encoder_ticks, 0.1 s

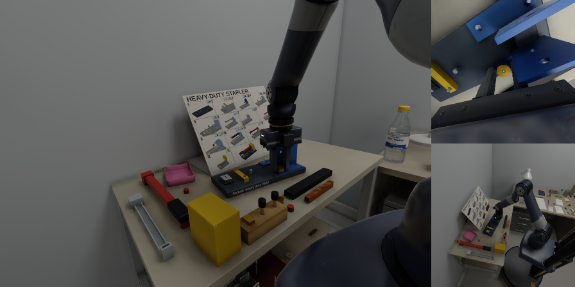R joints 12 50 93 0 38 -5, 491 -95 44, 0 0 -100, -12 -99 0, 31. Torso joints 537. Camera 23 268 318, 90 -31 -31, -35 -93 -8
2190,2612,3101,2047,2477,1987,31,537

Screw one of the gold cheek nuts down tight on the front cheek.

2191,2612,3101,2049,2477,1932,1,537
